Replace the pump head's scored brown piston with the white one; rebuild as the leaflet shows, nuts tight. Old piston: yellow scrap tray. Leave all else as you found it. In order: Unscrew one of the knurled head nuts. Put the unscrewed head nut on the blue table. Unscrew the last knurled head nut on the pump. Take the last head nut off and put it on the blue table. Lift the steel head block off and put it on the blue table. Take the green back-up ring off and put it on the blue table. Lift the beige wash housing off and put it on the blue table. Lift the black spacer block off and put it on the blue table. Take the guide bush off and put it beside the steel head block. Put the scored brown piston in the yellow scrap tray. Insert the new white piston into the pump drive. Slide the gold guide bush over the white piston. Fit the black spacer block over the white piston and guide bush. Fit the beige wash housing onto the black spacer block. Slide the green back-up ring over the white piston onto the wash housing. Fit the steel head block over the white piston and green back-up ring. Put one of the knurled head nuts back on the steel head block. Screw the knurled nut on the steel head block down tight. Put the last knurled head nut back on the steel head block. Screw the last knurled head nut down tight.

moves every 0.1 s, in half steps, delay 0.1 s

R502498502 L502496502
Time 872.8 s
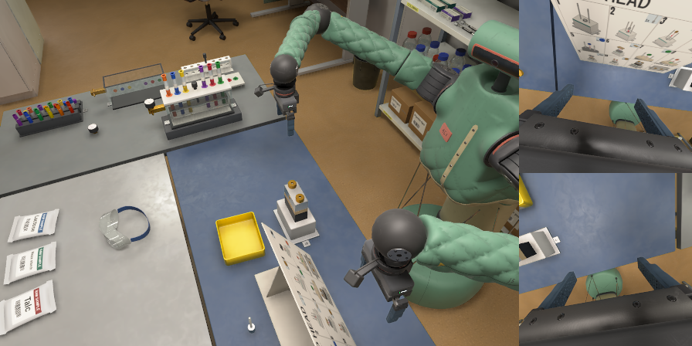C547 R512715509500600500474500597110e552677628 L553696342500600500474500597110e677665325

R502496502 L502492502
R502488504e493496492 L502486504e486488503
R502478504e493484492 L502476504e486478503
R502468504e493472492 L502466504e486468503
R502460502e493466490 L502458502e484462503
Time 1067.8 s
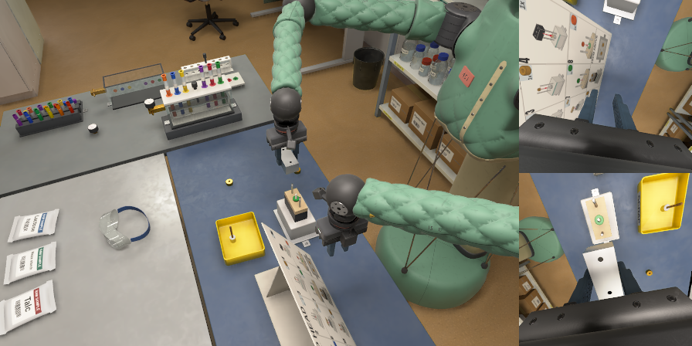C547 R512713455500600500406500467043e530644578 L538712378500600500594500533028e651627324

R526518422e493520412
R516526451e495526434
R510528477e495532458
R502518498e496526478
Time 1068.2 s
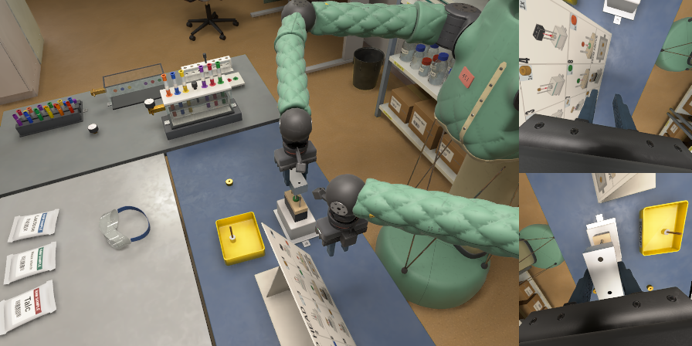C547 R516717441500600500406500467043e529646567 L538712378500600500594500533028e651628324

R502502504e499510484
hold
hold
hold
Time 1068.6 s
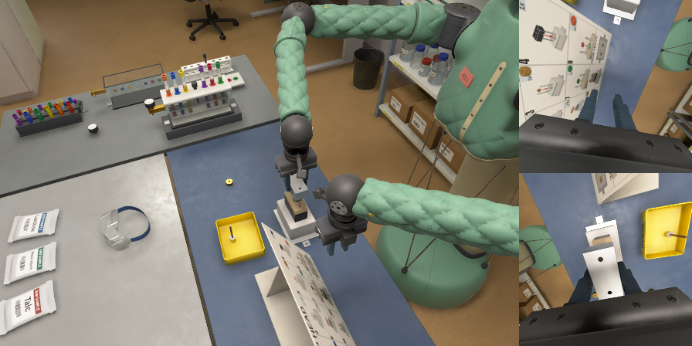C547 R517720441500600500406500467043e529647566 L538712379500600500594500533028e651628324

hold
R500494502
R500496504
R502500504
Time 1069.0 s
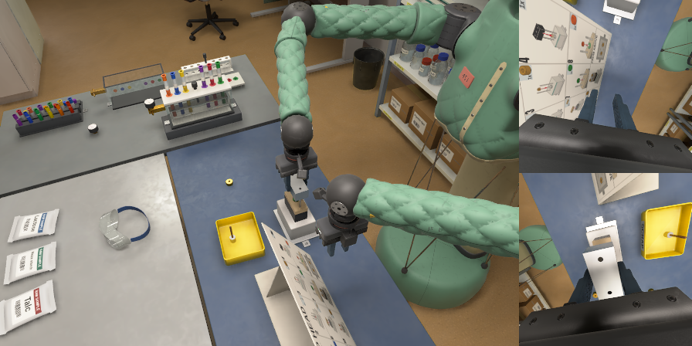C547 R516721440500600500406500467043e529648566 L538712378500600500594500533028e651628324

R502502502
R502502502
R502502502
R502502502
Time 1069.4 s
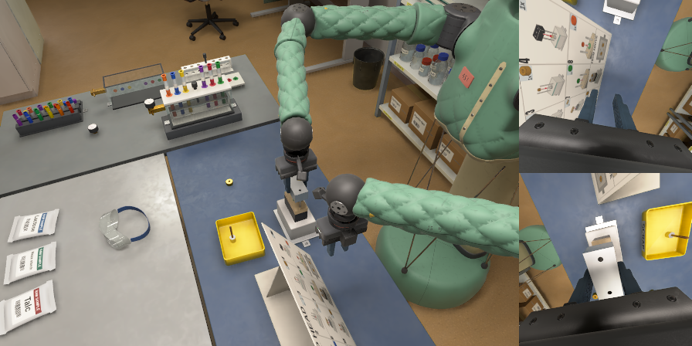C547 R517723440500600500406500467043e529649566 L538712378500600500594500533028e651628324

R502502502
R502502504
R500500504
hold
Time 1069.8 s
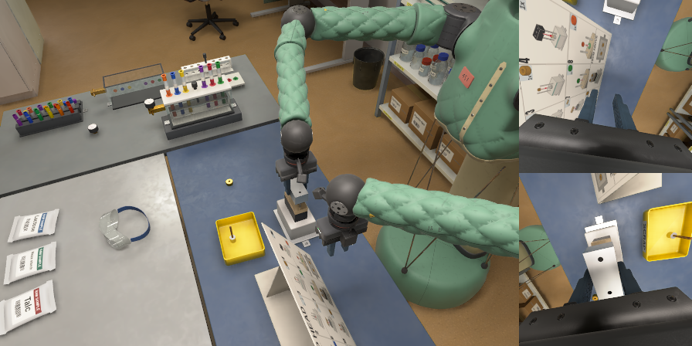C547 R517725440500600500406500467043e529650566 L538712378500600500594500533028e651628324

R498492502
R500492500
R500492498
R502492498
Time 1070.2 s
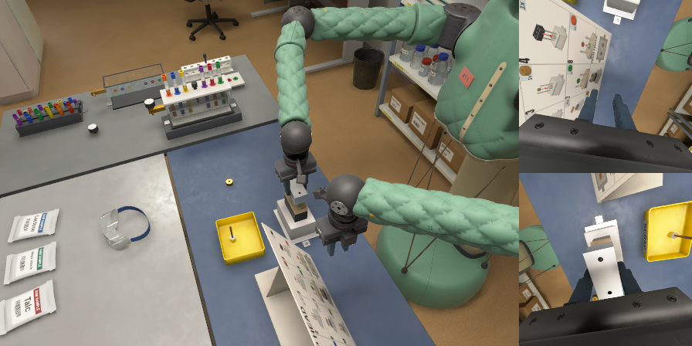C547 R516725440501600500406501467043e529651566 L538712378500600500594500533028e651628324

R504492500
R506492502
R506492506
R505490508
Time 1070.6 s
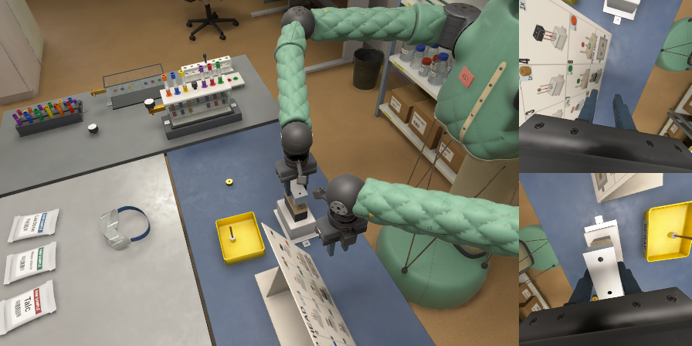C547 R517726440500600500406500467043e529651565 L538712378500600500594500533028e651628324

R501490508
R498490506
R496492502
hold
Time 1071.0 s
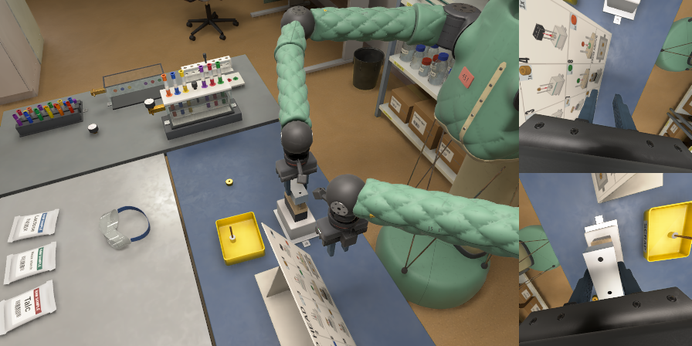C547 R517726441500600499406500467043e529651566 L538712378500600500594500533028e651628324

R502492502
R502494502
R502500502
R502502502
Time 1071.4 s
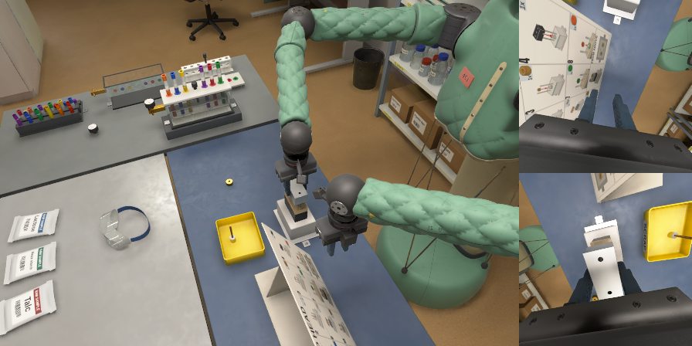C547 R516726441500600500406500467043e529652566 L538712378500600500594500533028e651628324

R502504502
R502502502e499510484
R502502502e499512484
R502502502e499512484
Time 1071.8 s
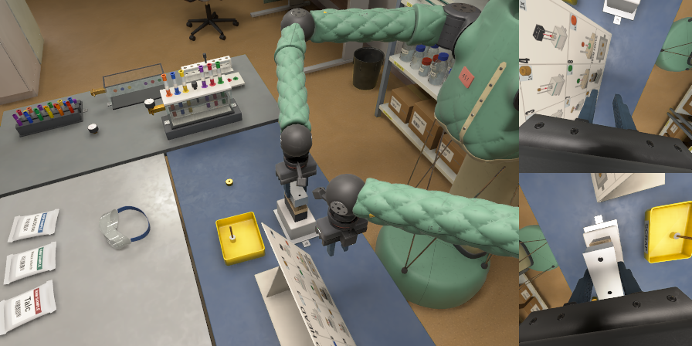C547 R516729440500600500406500467043e529652566 L538712378500600500594500533028e651628324

R502504504e499516486
R502504504e499514488
R502508504e499518488
R500508502e499516486
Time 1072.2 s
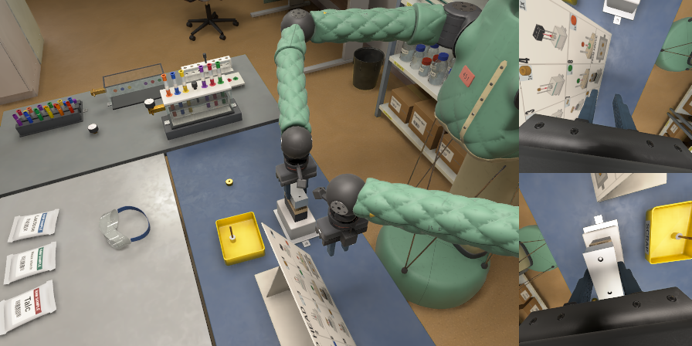C547 R517730440500600500406500467043e529653566 L538712378500600500594500533028e650628324

R500508502e499516484 Le482510505
R502506502e499514486
R502508502e499516486 Le484512505
R502504502e499512486
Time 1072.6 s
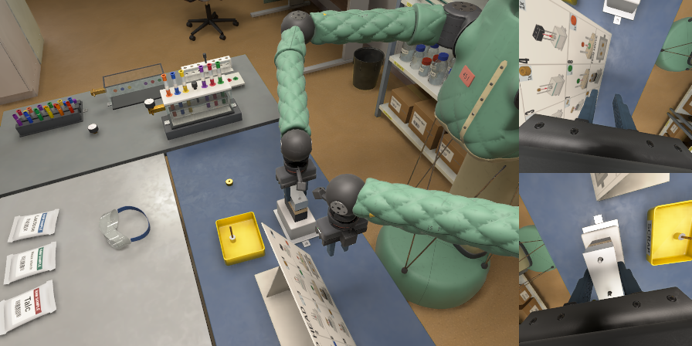C547 R517733440500600500406500467043e529655565 L539712378500600500594500533028e650628324

Re499514486 Le484514505
R502492502 L500494502
hold
hold
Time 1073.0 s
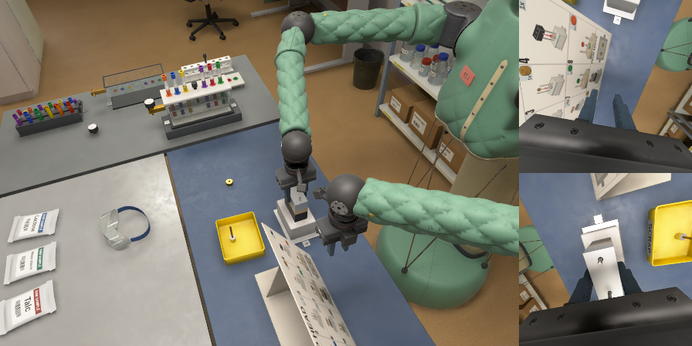C547 R517734440500600500406500467043e529655565 L539712378500600500594500533028e650628324

hold
hold
hold
R502498504498500500511
hold
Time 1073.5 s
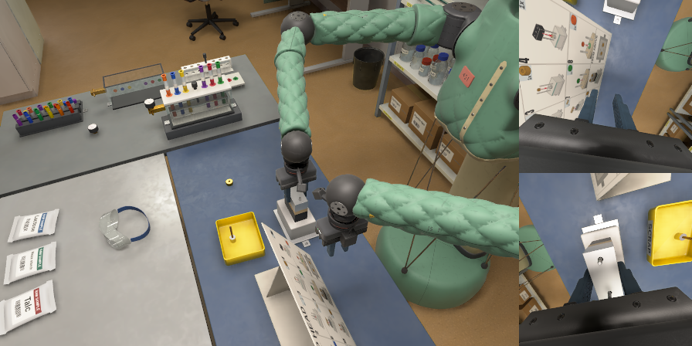C547 R517734440500600500406500467043e529655565 L538712378500600500594500533028e651628324

R502498504500500500500
hold
R500492502500498500500
R500472502498490500500
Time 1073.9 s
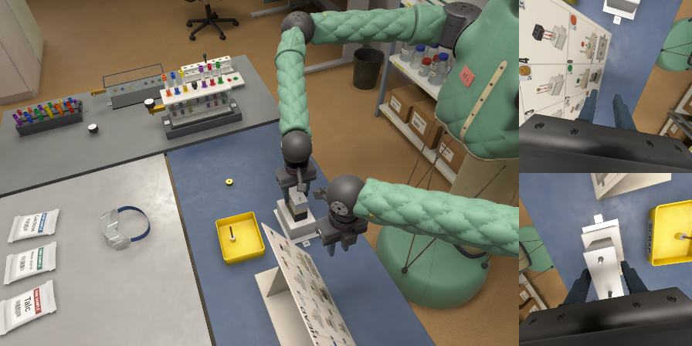C547 R517734440500600500406500467054e529655565 L538712378500600500594500533028e650628324

R500446504498482500500
R495422508500472500500
R483412517500466500500e502466504
R459430537500462500500e501476518
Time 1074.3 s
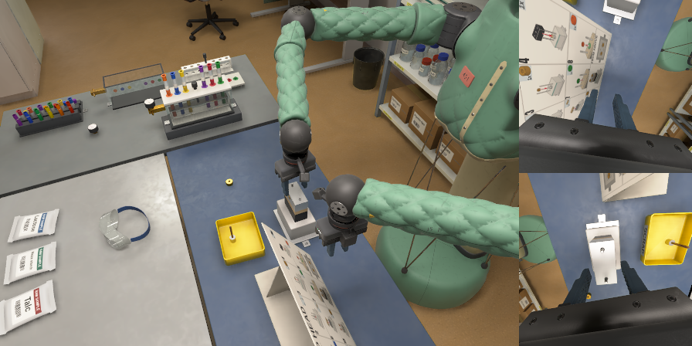C547 R515722441500600500412500453054e529651566 L538712378500600500594500533028e650628324

R436456559500460500500e503490536
R423482570500460500500
R419492570500460500500
R415494571500460500500
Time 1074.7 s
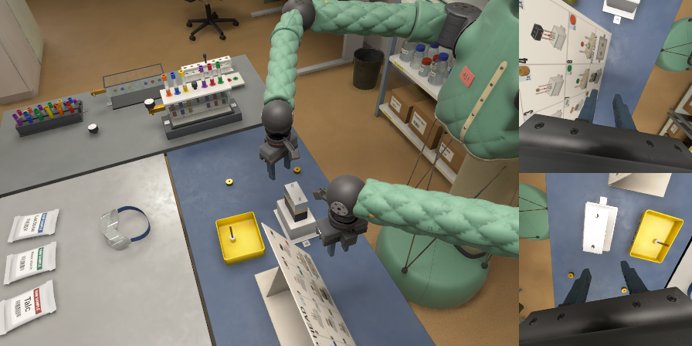C547 R502715452500600500428500430054e530647575 L538712378500600500594500533028e650629324

R421498568500462502500e502514530 L502496502
R421498568500462502500e502510524
R419498570500460502500e502514522
R421504570500460500500e501520518
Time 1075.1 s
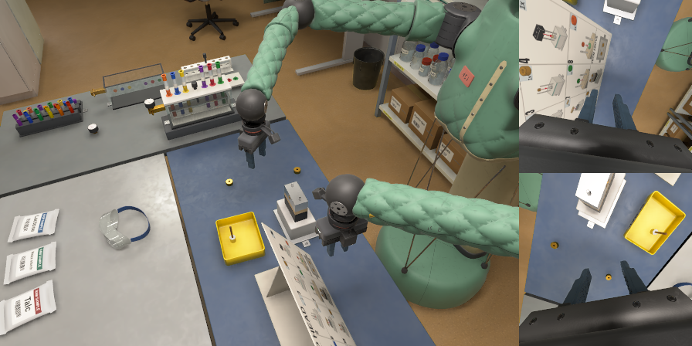C547 R485715466500600500450500413054e531648584 L538712378500600500594500533028e651628324

R421514570500462500500e501526514
R425526566500462500500e498530504
R430542560500460502500e498536500
R440562553500460502500e498544496
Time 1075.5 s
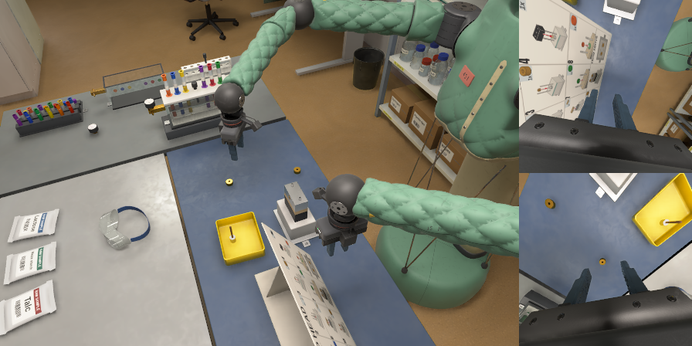C547 R469719479501600500476500403054e531651590 L538712378500600500594500533028e650628324

R449576546500460502500e495550486
R463588535500462500500
R474594524500462502500
R485596515500462502500
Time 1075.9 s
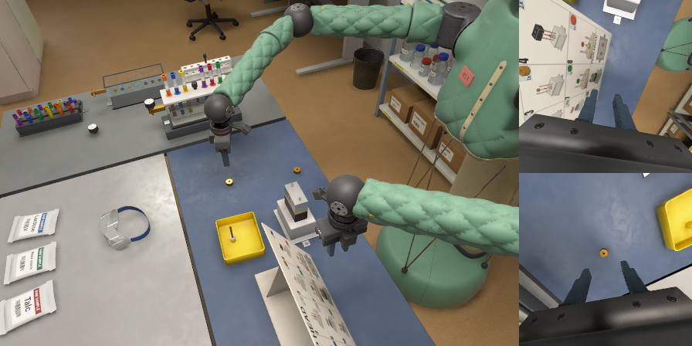C547 R459736488501600500504500400054e531660592 L538712378500600500594500533028e651628324

R493594509500464502500e498556472
R496576506500470500500e498544470
R500550504498480500500
R502522502498490500500
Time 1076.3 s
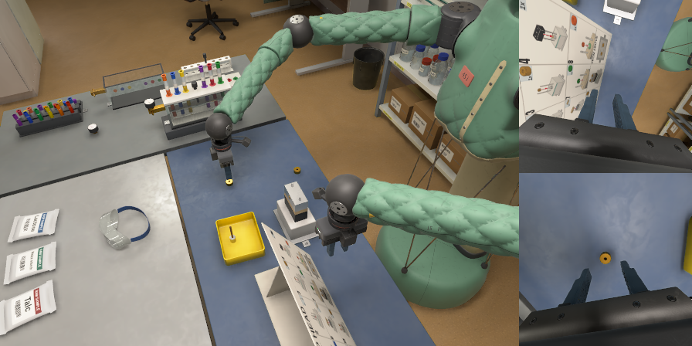C547 R457755489500600500528500404054e531670590 L538712378500600500594500533028e651628324

R502506502
hold
hold
R502512502500500500486
R502530502
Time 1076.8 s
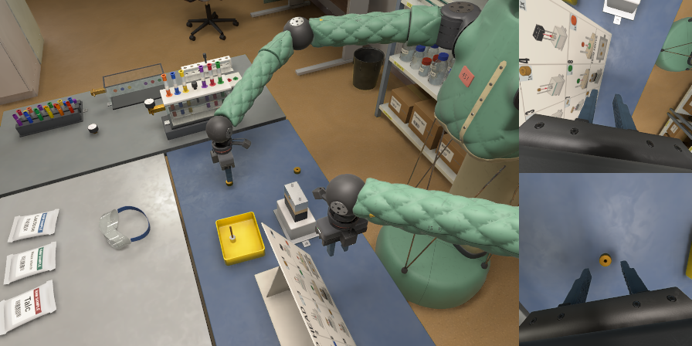C547 R457756489500600499530499405054e531671590 L538712378500600500594500533028e651628324

R502544502
R502544502
R502538502500500502500
R502526502e498520472
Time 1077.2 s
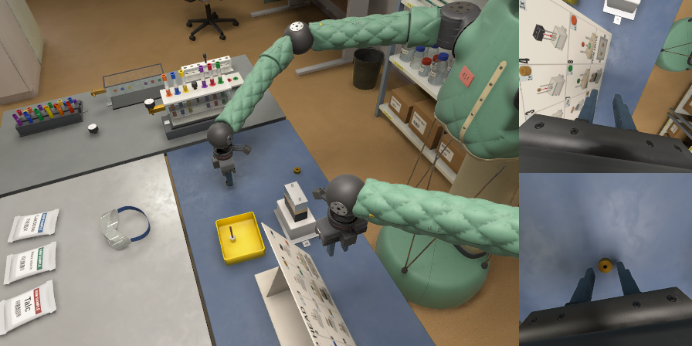C547 R457764489500600500530499405040e531676588 L538712378500600500594500533028e651628324

R502510502
hold
hold
hold
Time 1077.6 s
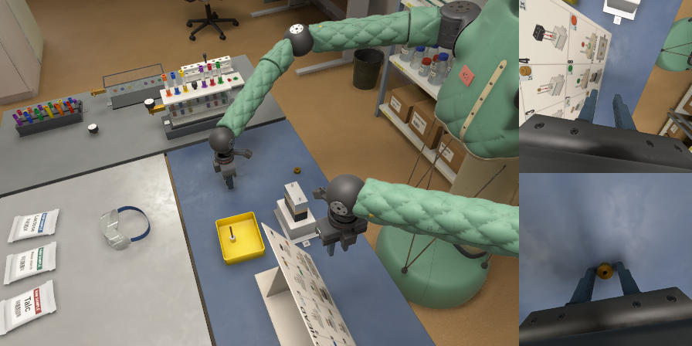C547 R457768489500600500530500405040e531677587 L538712378500600500594500533028e651628324

R500496502500500500481
hold
R502496502
hold
R502494504
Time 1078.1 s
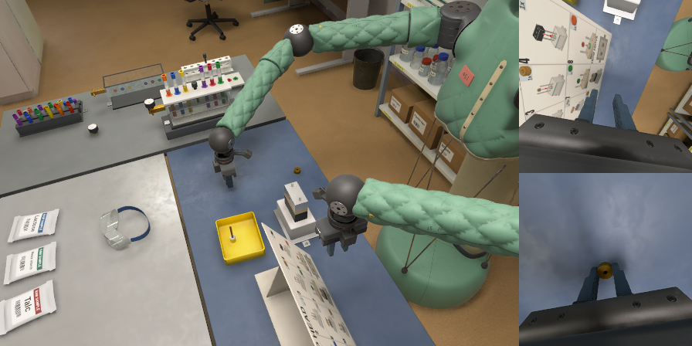C547 R457768489500600500530500405025e531677587 L538712378500600500594500533028e651628324

R502482502500498500500
R502462502500496500500
R502432502500488500500
R502406502500482500500e495464492
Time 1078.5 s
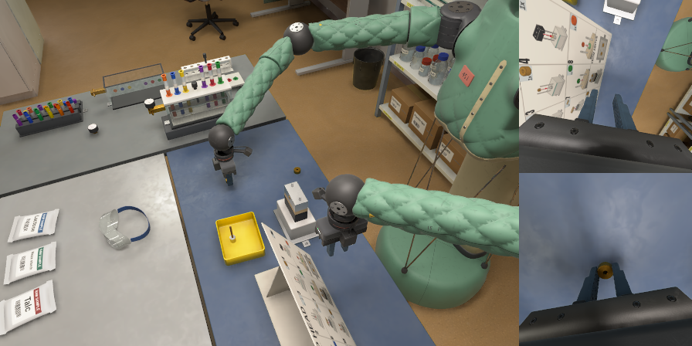C547 R457761489500600500533500406025e531674589 L538712378500600500594500533028e651628324

R504386500500478500500e496454494
R508380497500478500500e495454492
R515382491500476498500e497454490
R523380480500476500500e497454484
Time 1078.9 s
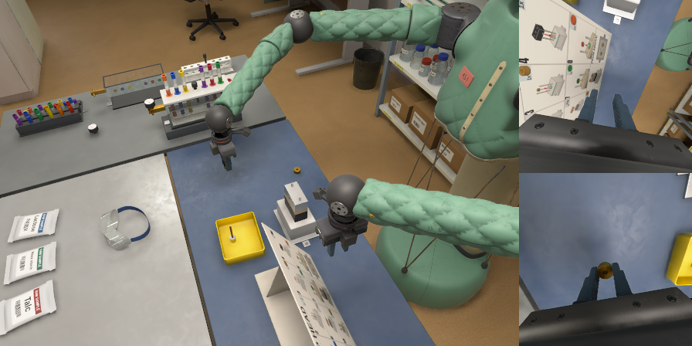C547 R458741488499600500546500411025e531665591 L538712378500600500594500533028e651629324

R538392469500476500500e496458478
R553404456500476500500e496464472
R568424443500476498500e495472464
R577442434500476498500
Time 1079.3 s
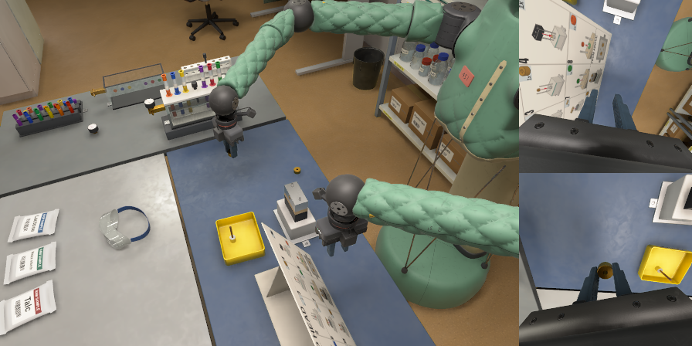C547 R466720481499600500561500421025e531654591 L538712378500600500594500533028e651628324

R585466429500476500500
R587482427500476500500
R588492423500476500500e492504442
R590496423500476498500e491504435
